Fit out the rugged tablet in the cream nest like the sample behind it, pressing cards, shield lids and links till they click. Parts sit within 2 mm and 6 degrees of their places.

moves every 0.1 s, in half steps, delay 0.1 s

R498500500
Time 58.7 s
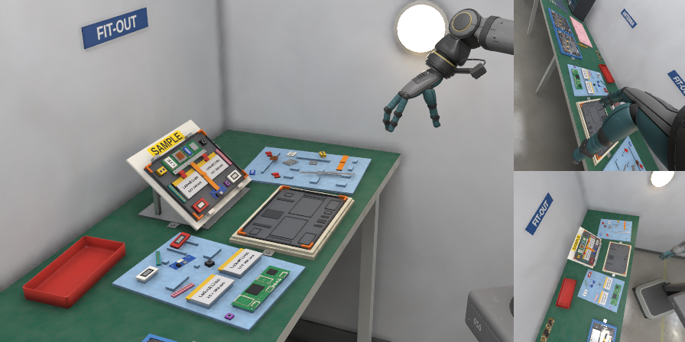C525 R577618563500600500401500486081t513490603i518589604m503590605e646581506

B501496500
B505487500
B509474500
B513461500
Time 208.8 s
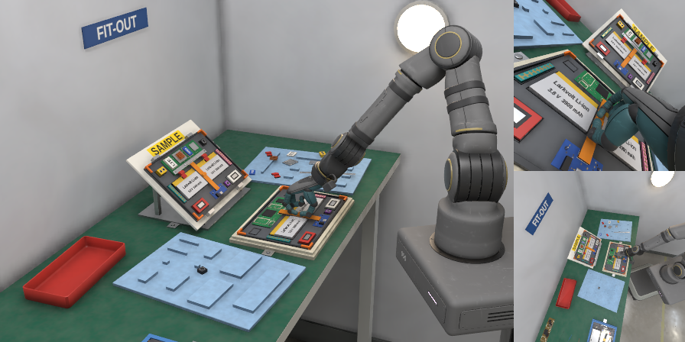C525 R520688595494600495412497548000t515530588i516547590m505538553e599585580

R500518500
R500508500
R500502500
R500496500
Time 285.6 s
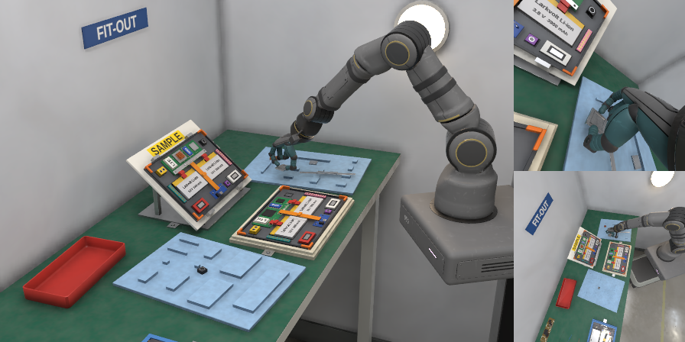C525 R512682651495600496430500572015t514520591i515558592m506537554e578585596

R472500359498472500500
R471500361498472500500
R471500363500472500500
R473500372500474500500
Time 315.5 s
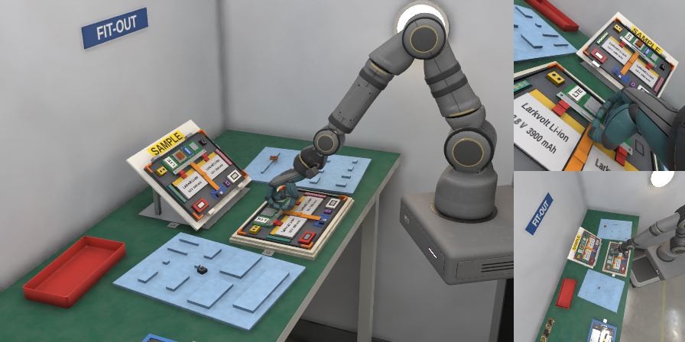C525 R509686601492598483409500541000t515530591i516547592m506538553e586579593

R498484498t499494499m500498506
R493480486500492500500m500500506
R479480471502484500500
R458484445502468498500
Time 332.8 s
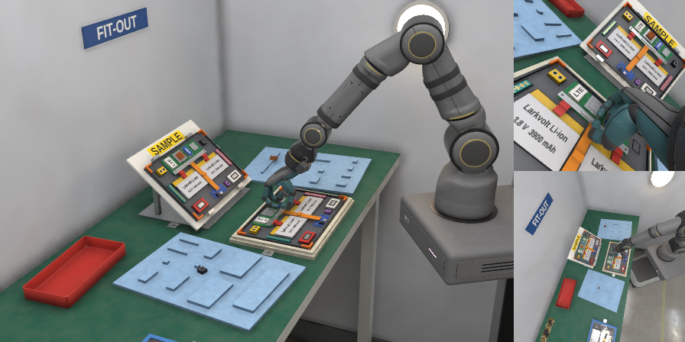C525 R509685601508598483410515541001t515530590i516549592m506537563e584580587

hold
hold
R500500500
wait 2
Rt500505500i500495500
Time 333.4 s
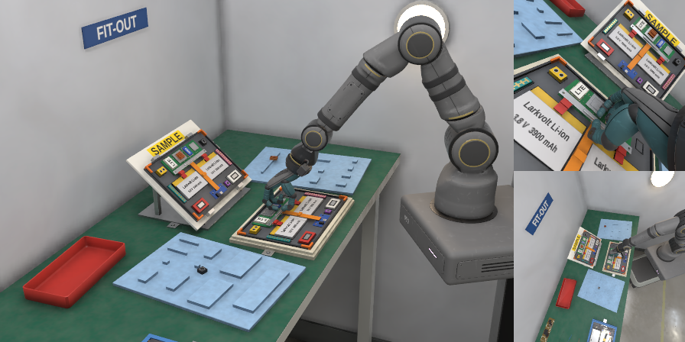C525 R509687601508598482410514541001t515530590i516549592m506537563e583580588

hold
Ri500495500
Rt500500499i500499499
Rt501502498i501497498m500500499
Rt501505497i501495497m500500497
hold
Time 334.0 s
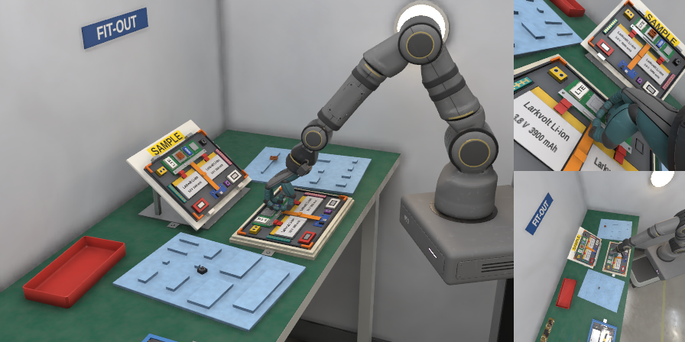C525 R509687601508598482410514541000t515532591i516546592m506537562e583580588

Rm500500497
R498496500m500500497
R498488500
R498476500m500500497
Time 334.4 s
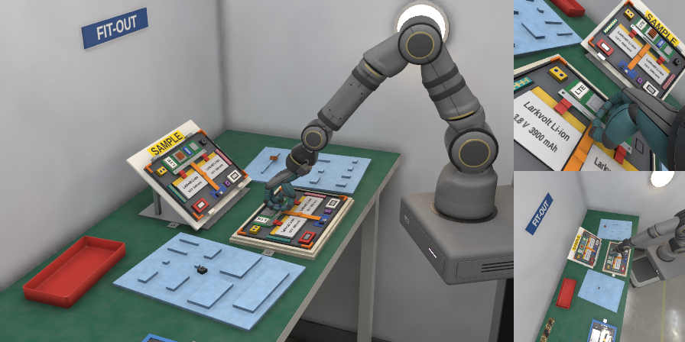C525 R509687601508598482410515541000t515532591i515546592m506537559e583580588

R500464500
R500466500
R500480502502500502500m500500498
R500496502505500507500
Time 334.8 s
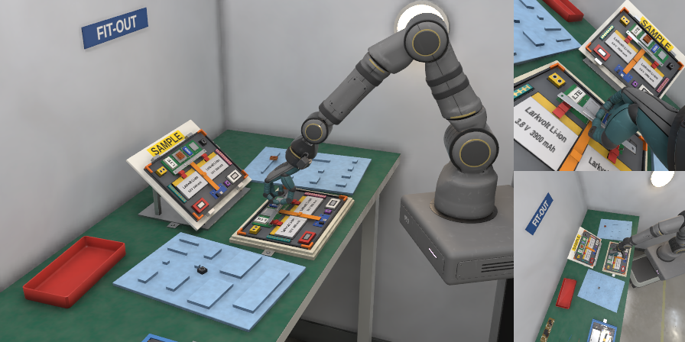C525 R509682600508598482410514541000t515532591i516546592m506537556e586579587

R500504500510500512500
R500504498509500514500m500501498
R500502498507500514500
R500504500506500511500
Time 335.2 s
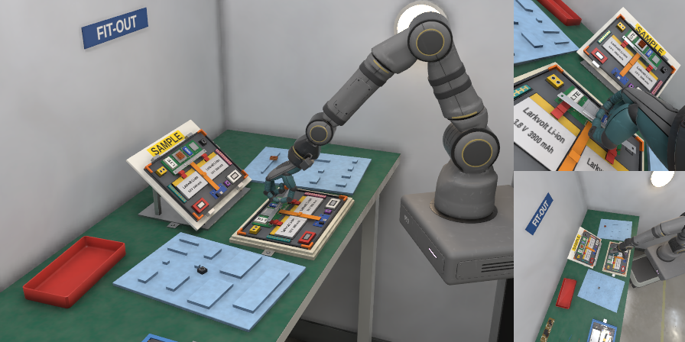C525 R509681601502599487409507542000t515532591i516546592m506537554e587578585

R500510502505500507500
R500514502
R500512502502500502500
hold
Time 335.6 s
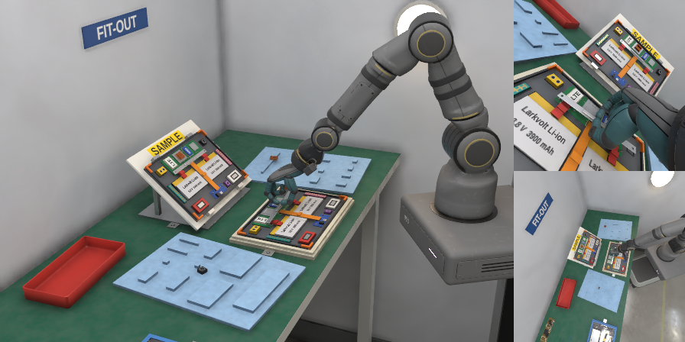C525 R509683601496599490409501542000t515532591i516546592m506538553e586579584

R500502500
hold
hold
R500498500
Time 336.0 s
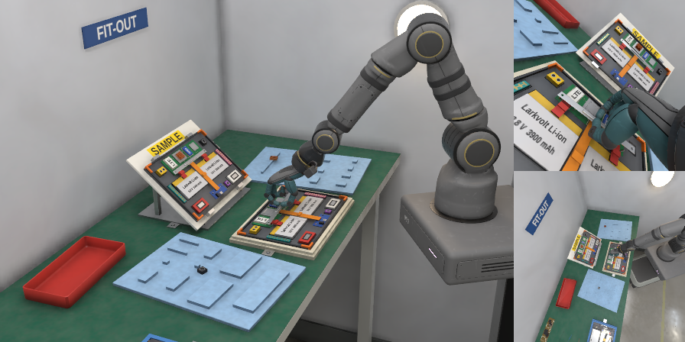C525 R509684601496599490409500542000t515532591i516546592m506538553e586579583

R500494500
R500492500498500500500
R502498500493500503500
R502502502489500506500
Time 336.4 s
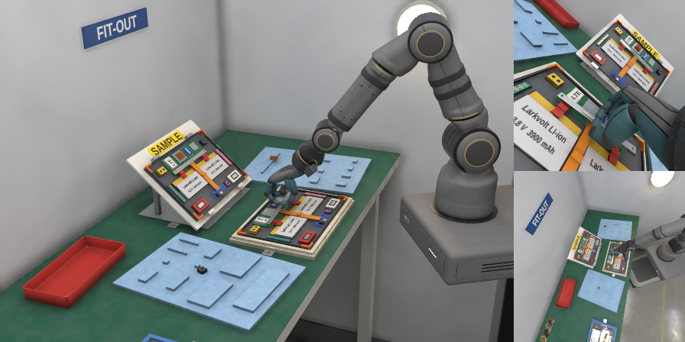C525 R509683601496599489409501542000t515532591i516546592m506538553e587578584

R502506502489500506500
R500504502491498506500
R498504500491498504500
hold
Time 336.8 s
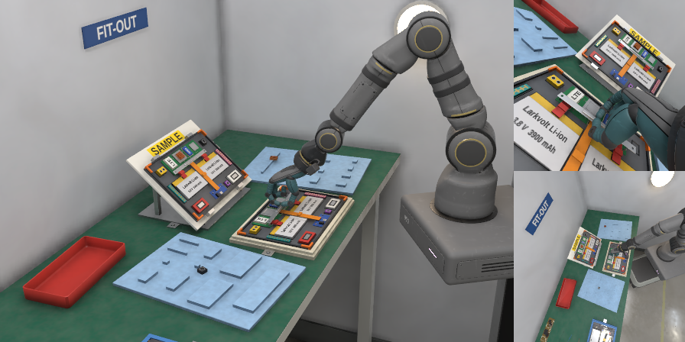C525 R509684601492598483409500541000t515532591i516546592m506538553e588578590

R498506500496500501500
R500510500
R500514500
R500514500
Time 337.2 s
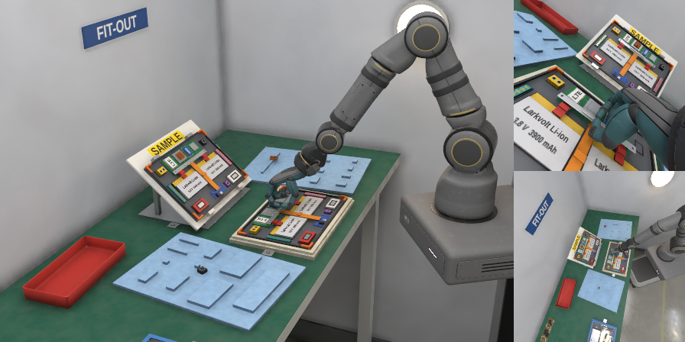C525 R509685601491598481409500541000t515532591i516546592m506538553e587579593

R500512500
hold
hold
Rt500505497
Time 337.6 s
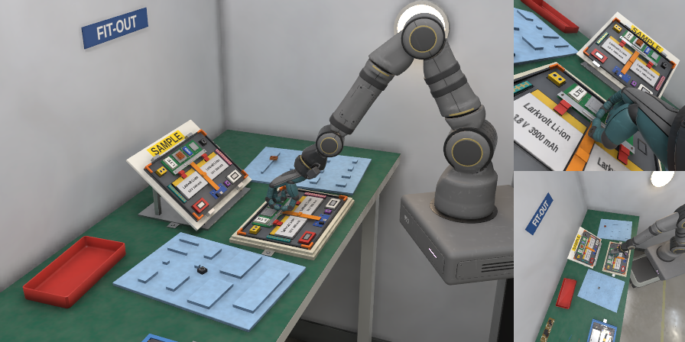C525 R509687601491598481409500541000t515532591i515547592m506538553e586580594

R500500500t500502499i500498499
Rt500499500i500501500
R500498500
Rt500498500i500502500
R498494502t500497500i500503500
R498490502t500493500i499507500m500499503
R496482499500498500500t500493500i499508500m500499506
R490478488500492500500m500498506
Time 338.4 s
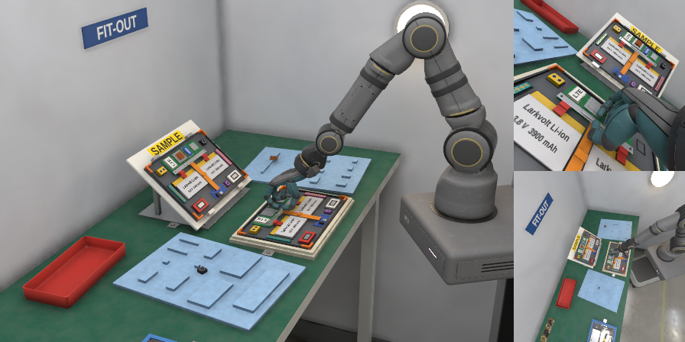C525 R509685601491598481409500541005t515527591i515552592m506537554e587579594

R479478471502484498500m499500505
R458486445504468499500m499500504
R440494416507452497500
R425498397507440497500m500500502
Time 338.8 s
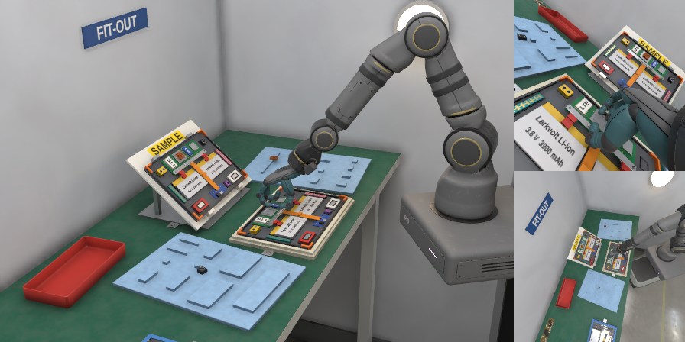C525 R505682594495598481404500529010t515523591i514556592m505536561e587579594

R417498387506434499500
R414498382506430501500
R412500380508428502500
R412500380508428502500
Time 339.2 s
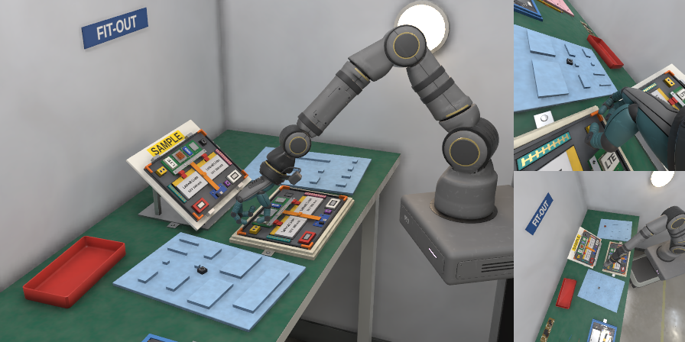C525 R490682574503599486401501488011t515523591i514556592m505536562e577586600

R414500380507430504500
R419500387505436503500
R427502399505442505500
R441512419504452503500
